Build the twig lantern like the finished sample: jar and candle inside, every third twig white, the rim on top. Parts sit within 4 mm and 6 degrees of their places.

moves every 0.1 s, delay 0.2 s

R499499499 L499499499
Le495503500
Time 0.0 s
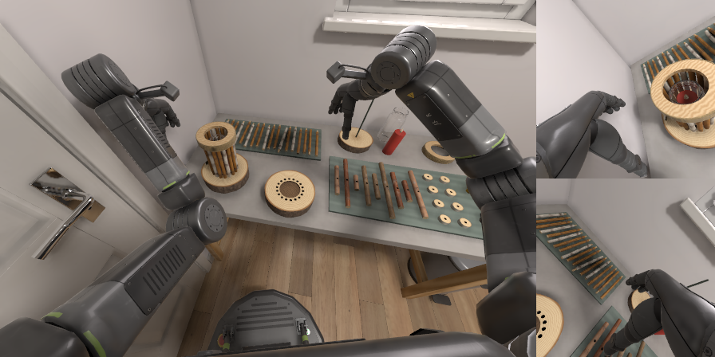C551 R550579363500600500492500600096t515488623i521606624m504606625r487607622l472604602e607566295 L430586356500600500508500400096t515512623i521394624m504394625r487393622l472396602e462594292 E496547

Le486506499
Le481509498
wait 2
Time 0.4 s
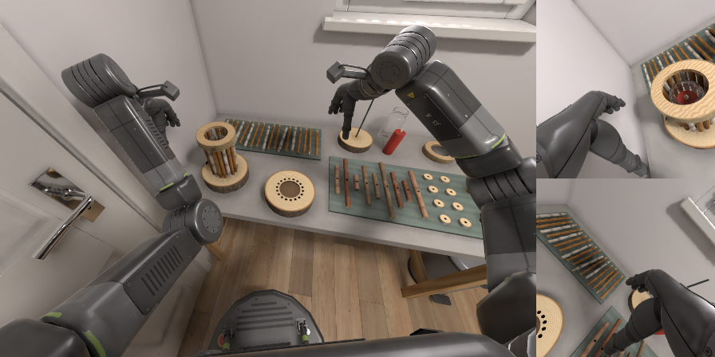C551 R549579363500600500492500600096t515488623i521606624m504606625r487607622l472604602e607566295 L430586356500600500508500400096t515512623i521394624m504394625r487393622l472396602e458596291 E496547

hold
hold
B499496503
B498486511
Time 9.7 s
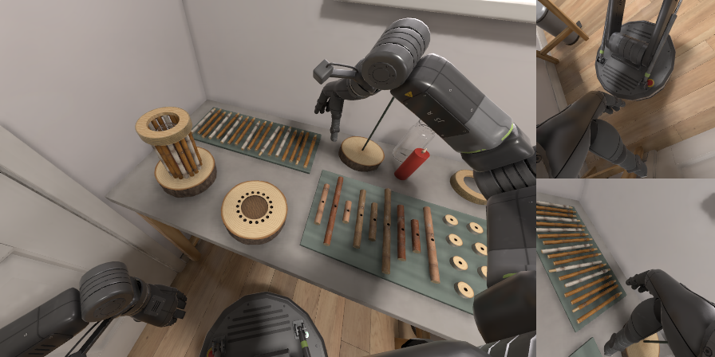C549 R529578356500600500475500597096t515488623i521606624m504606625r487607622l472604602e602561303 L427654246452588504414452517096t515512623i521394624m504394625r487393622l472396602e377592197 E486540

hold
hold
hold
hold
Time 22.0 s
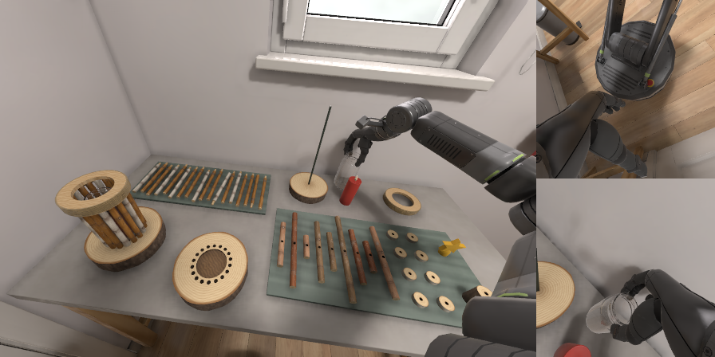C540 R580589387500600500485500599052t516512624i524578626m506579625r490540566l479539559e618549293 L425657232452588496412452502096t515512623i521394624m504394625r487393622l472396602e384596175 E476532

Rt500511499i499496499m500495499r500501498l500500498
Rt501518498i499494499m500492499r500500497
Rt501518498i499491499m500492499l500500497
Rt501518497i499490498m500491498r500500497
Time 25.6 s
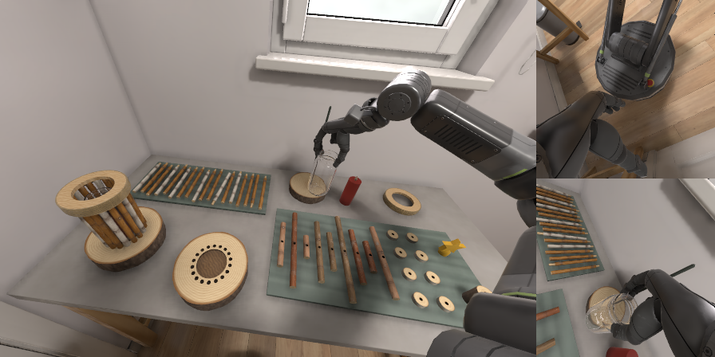C540 R541571355501600501443500582048t516514624i524576626m507577625r490542556l478542551e617545293 L425657232452588496412452502096t515512623i521394624m504394625r487393622l472396602e384596175 E476532

R452499462499486501500e487485512
R453498461500486500500e484485515
R453499461500486500500e480487518
R452498462500486500500e476484520
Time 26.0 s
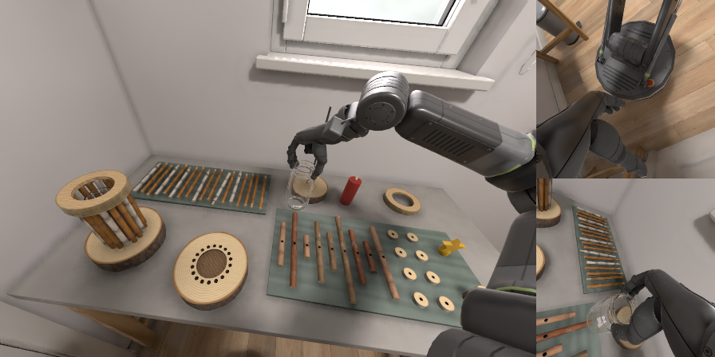C540 R523571340501600500428500570048t516514624i524576626m507577625r490542556l478542551e612540298 L425657232452588496412452502096t515512623i521394624m504394625r487393622l472396602e384596175 E476532

R452499462500486500500e473481520
R452498462500486501500
R453499461500486501500
R453500462499487500500
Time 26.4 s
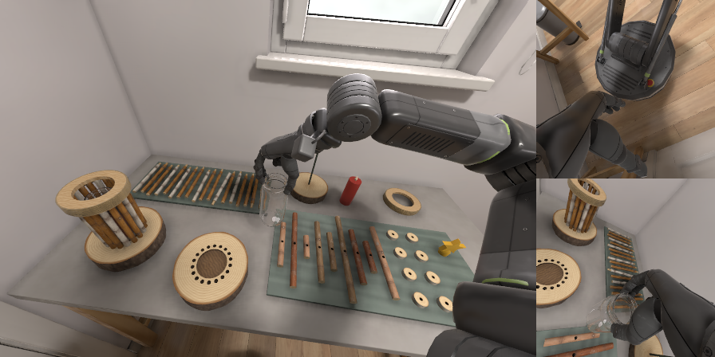C540 R503571325501600501416500554048t516514624i524576626m507577625r490542556l478542551e602533306 L425657232452588496412452502096t515512623i521394624m504394625r487393622l472396602e384596175 E476532

R455501464500487500500e459483519
R459503466500488500500e460483515
R465505471
R470506474
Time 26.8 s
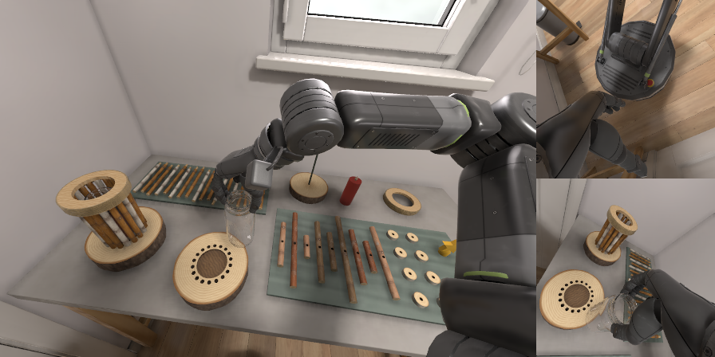C540 R486572310501600501408501539048t516514624i524576626m507577625r490542556l478542551e586526314 L425657232452588496412452502096t515512623i521394624m504394625r487393622l472396602e384596175 E476532

R475507479
R479506482
R488504489
R496501495
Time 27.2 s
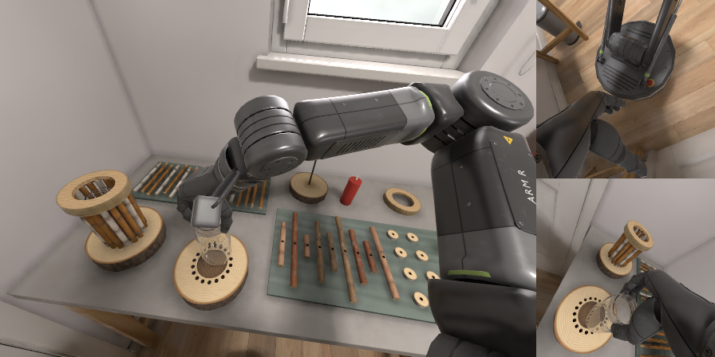C540 R475576301501600501407501537048t516514624i524576626m507577625r490542556l478542551e572522318 L425657232452588496412452502096t515512623i521394624m504394625r487393622l472396602e384596175 E476532

hold
hold
hold
hold
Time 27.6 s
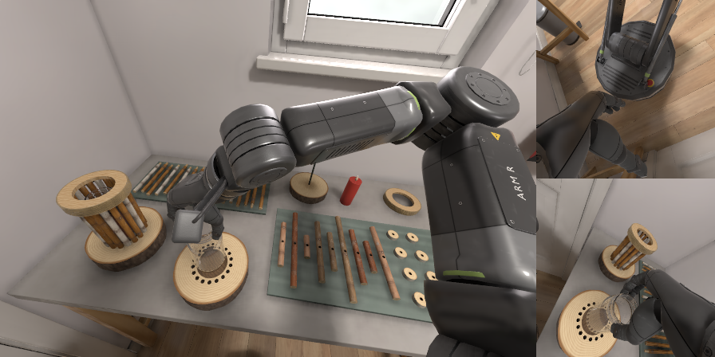C540 R473576300501600501407500537048t516514624i524576626m507577625r490542556l478542551e570522318 L425657232452588496412452502096t515512623i521394624m504394625r487393622l472396602e384596175 E476532

R502499501
hold
hold
hold
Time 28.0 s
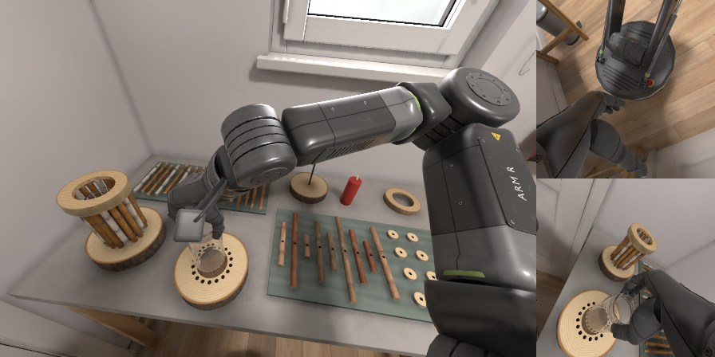C540 R474576300501600501407500537048t516514624i524576626m507577625r490542556l478542551e571522318 L425657232452588496412452502096t515512623i521394624m504394625r487393622l472396602e384596175 E476532

hold
R501500498500499501500
R502501498
R502503498
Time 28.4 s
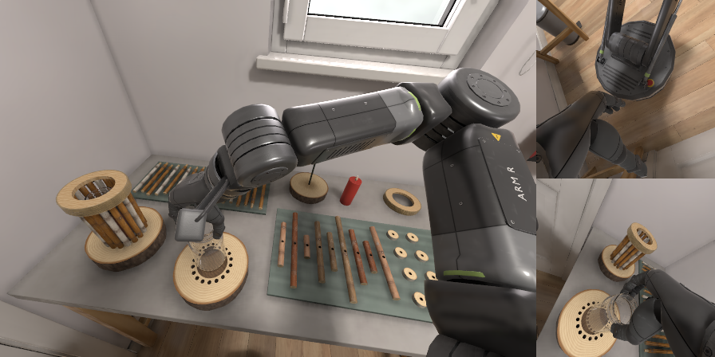C540 R474576300500600501407500536048t516514624i524576626m507577625r490542556l478542551e571523318 L425657232452588496412452502096t515512623i521394624m504394625r487393622l472396602e384596175 E476532

R501504499
R501505499
R501505500e499498499
R501505500e499500500
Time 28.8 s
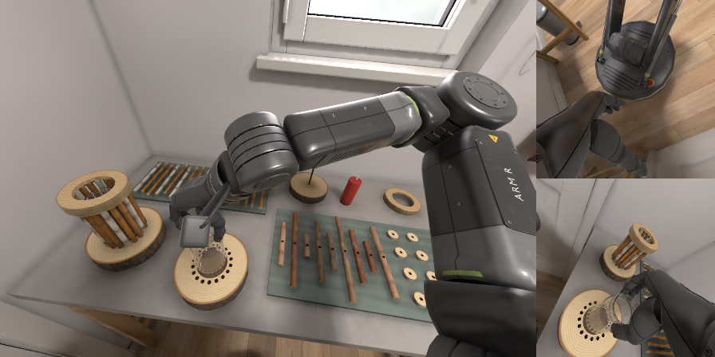C540 R474578300500600501407500536048t516514624i524576626m507577625r490542556l478542551e571524318 L425657232452588496412452502096t515512623i521394624m504394625r487393622l472396602e384596175 E476532

R501504500e500502501
R501503499e498503501
R501499500
hold
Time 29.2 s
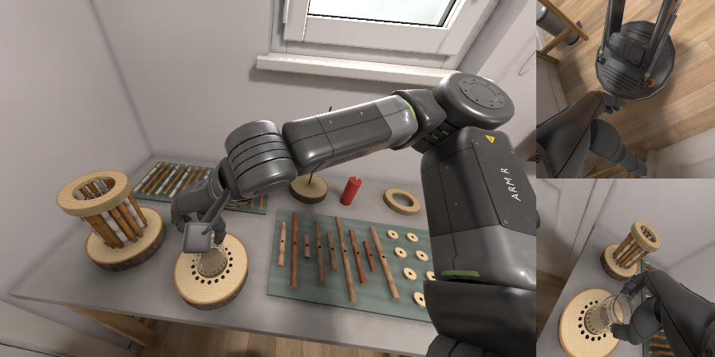C540 R474580300500600501407499536048t515514624i524576626m507577625r490542556l478542551e571524319 L425657232452588496412452502096t515512623i521394624m504394625r487393622l472396602e384596175 E476532

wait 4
Rt502517498m499491498r500501500
Rt501508499i500496499m500496499
Rt500499500i500501500m501500500r500499500
Rm501501500r500499500
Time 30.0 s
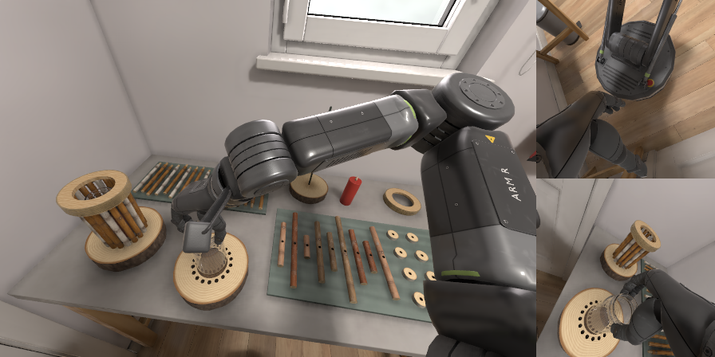C540 R474580300500600501407500536048t516514624i524576626m506577625r490543556l478542551e571524319 L425657232452588496412452502096t515512623i521394624m504394625r487393622l472396602e384596175 E476532

Rt500499500i500502500m500502500
Rt500499500i500502500m500502500
Rt500497500i500504500m500504500
Rt500492500i500510500m500508500r500498502l500499503
